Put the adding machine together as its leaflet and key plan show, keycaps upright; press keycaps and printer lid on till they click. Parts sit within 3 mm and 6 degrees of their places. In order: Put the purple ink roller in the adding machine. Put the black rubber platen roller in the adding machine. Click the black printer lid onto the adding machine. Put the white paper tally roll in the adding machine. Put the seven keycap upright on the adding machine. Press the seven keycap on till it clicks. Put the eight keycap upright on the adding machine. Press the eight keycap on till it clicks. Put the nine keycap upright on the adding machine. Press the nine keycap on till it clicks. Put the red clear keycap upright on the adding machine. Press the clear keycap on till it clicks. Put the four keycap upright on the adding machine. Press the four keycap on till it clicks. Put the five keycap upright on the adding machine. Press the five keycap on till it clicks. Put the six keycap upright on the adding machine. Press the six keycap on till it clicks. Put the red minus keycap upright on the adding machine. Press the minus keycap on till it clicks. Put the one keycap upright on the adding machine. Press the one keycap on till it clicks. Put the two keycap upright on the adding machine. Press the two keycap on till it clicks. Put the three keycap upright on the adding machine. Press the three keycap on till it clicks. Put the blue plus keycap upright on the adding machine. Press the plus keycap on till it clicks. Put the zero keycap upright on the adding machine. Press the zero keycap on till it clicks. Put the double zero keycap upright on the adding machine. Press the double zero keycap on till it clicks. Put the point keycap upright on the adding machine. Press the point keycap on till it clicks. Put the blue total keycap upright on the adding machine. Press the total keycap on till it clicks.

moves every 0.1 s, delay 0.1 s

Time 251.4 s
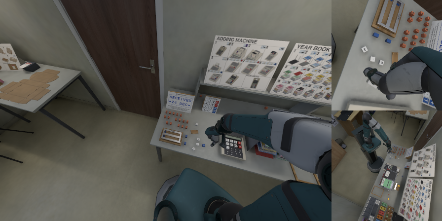C554 R571658310549584477441552561000t554550615i520548621m505537605e553533249

R506503500500509501500 B500500500
R513506498501519502500
R521510498502528504500
R525512497502535504500
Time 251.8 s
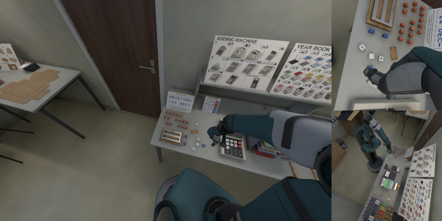C554 R574660309543585469451550571000t554550615i520548621m505537605e555533250

R527514495502538505500
R527514494503539505500
R527514494503539505500
R527514494503539505500
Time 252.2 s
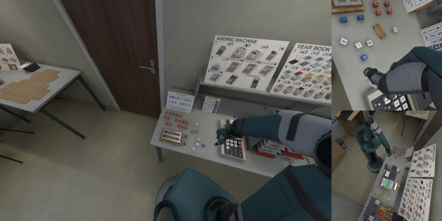C554 R584666306515588456492546589000t554550615i520548621m505537605e560535255

R527515494503538505500
R527516493503538505500
R527516493504538504500
R526516493504539504500
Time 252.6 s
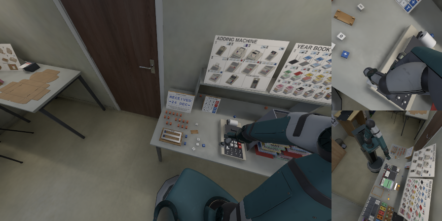C554 R593672304484590459538543582000t554550615i520548621m505537605e567538259

R525517494504539505500
R523517494504538505500
R522518495505538504500
R522519495505538504500
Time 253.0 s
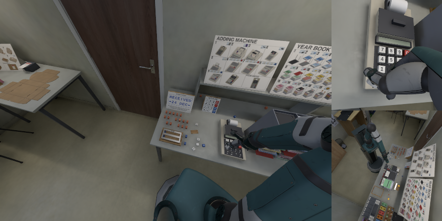C554 R601679303461590480573544552000t554550615i520548621m505537605e575542262

R521521496506539504500
R519522497506539505500
R516523498506537505500
R514523500506535504500
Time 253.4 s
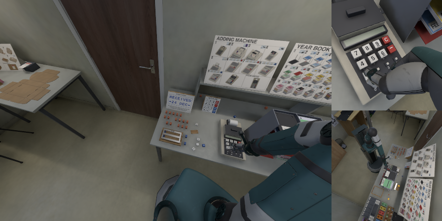C554 R609688303452587512588547510000t554550615i520548621m505537605e584547265

R512521500506530503500
R509518500505523502500
R506515499503514502500
R503512499501506501500
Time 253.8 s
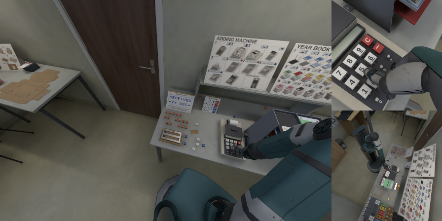C554 R613696305458583536584551479000t554550615i520548621m505537605e591553270

R501507500
hold
hold
R501500499
hold
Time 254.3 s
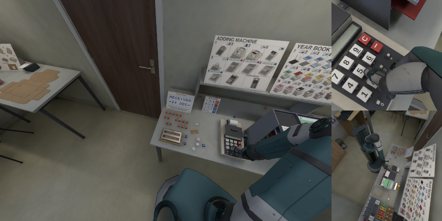C554 R613699305459583538583551477000t554550615i520548621m505537605e593556271

R501500499500496499500
R501501499499492498500
hold
R501502500
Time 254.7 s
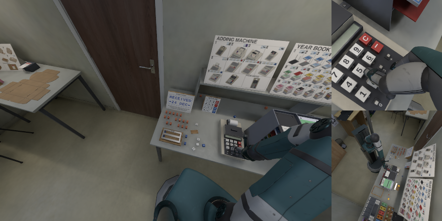C554 R614699304458584534585550483000t554550615i520548621m505537605e593556271

R501502501
R501502501
hold
R501501500t498499501i500499500
